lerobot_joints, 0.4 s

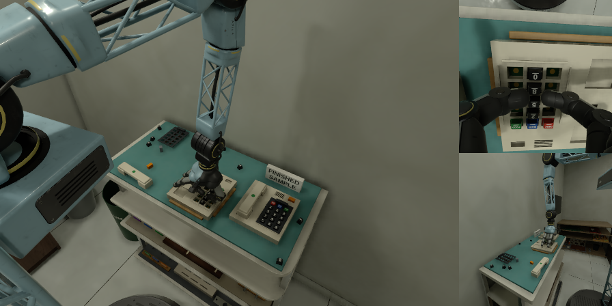R joints 24 74 3 115 -5 -8 -97, 503 -144 52, 2 7 -100, 18 98 7, 14, tips 0 -20 158, 30 122 159, 0 17 161, -30 122 159. Torso joints 904. Base. Camera -98 -452 896, 69 25 -68, 37 -93 3
{"j1.pos": 24.0, "j2.pos": 74.0, "j3.pos": 3.5, "j4.pos": 114.6, "j5.pos": -5.4, "j6.pos": -8.1, "j7.pos": -97.5, "grip.pos": 9, "thumb_x.pos": 0.0, "thumb_y.pos": -19.6, "thumb_z.pos": 158.0, "index_x.pos": 30.3, "index_y.pos": 122.2, "index_z.pos": 158.9, "middle_x.pos": 0.0, "middle_y.pos": 17.3, "middle_z.pos": 160.6, "ring_x.pos": -30.3, "ring_y.pos": 122.4, "ring_z.pos": 159.0, "t1.pos": 903.9, "forward.pos": 0.0, "left.pos": 0.0, "turn_left.pos": 0.0}

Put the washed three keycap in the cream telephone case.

{"j1.pos": 21.9, "j2.pos": 72.7, "j3.pos": 2.9, "j4.pos": 109.8, "j5.pos": -2.2, "j6.pos": -2.7, "j7.pos": -93.5, "grip.pos": 9, "thumb_x.pos": 0.0, "thumb_y.pos": -19.1, "thumb_z.pos": 158.0, "index_x.pos": 30.3, "index_y.pos": 123.9, "index_z.pos": 157.3, "middle_x.pos": 0.0, "middle_y.pos": 17.5, "middle_z.pos": 160.5, "ring_x.pos": -30.3, "ring_y.pos": 123.5, "ring_z.pos": 157.5, "t1.pos": 903.9, "forward.pos": 0.0, "left.pos": 0.0, "turn_left.pos": 0.0}
